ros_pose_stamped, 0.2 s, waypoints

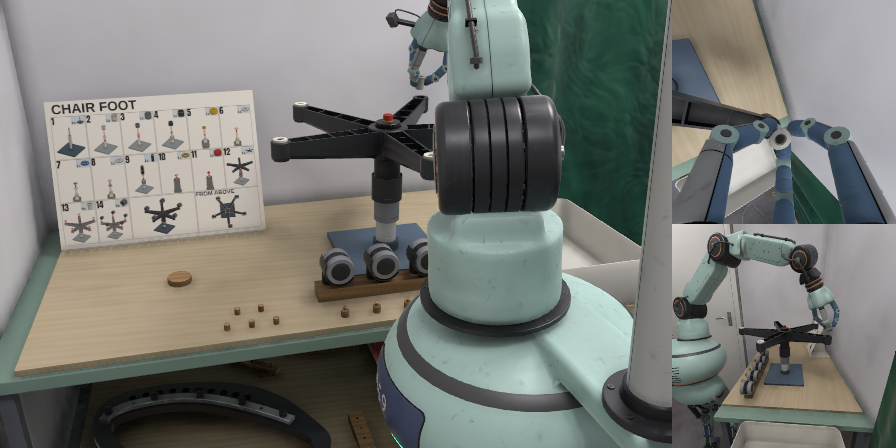R -199 -707 321, 11 -44 -89, -74 -64 23, 15, tips 0 -18 146, 11 7 145, -14 8 146. Base. Camera 294 576 581, -21 -89 -40, -97 24 -2
pose: {position: {x: -0.1994, y: -0.7068, z: 0.3208}, orientation: {x: 0.894, y: -0.383, z: 0.139, w: 0.186}}
gripper: {position: 0.0151}
thumb: {thumb_x: 0.0000, thumb_y: -0.0175, thumb_z: 0.1460}
index: {index_x: 0.0114, index_y: 0.0070, index_z: 0.1448}
middle: {middle_x: -0.0139, middle_y: 0.0076, middle_z: 0.1461}
base: {forward: 0.0000, left: 0.0000, turn_left: 0.000}

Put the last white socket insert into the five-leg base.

pose: {position: {x: -0.2025, y: -0.7063, z: 0.3203}, orientation: {x: 0.903, y: -0.390, z: 0.116, w: 0.135}}
gripper: {position: 0.0000}
thumb: {thumb_x: 0.0000, thumb_y: -0.0131, thumb_z: 0.1440}
index: {index_x: 0.0104, index_y: 0.0050, index_z: 0.1438}
middle: {middle_x: -0.0089, middle_y: 0.0026, middle_z: 0.1431}
